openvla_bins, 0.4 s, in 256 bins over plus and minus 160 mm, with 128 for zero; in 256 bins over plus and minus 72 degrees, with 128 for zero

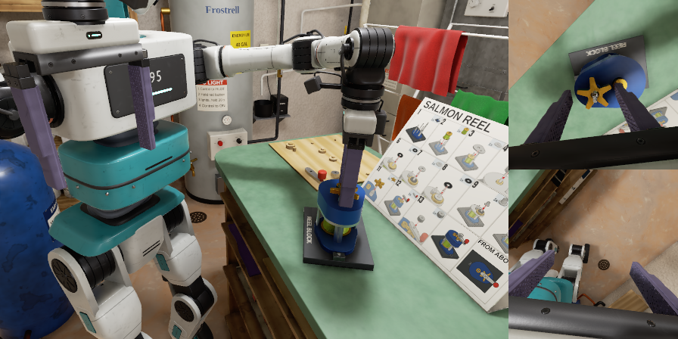R -197 -17 437, -1 89 45, -53 38 -76, 128. L 178 38 639, -2 89 46, 23 -44 87, 72. Base. Camera 476, 1 -89 -45

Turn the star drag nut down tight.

128 128 128 128 128 128 255 130 128 128 129 55 91 143 128 128 128
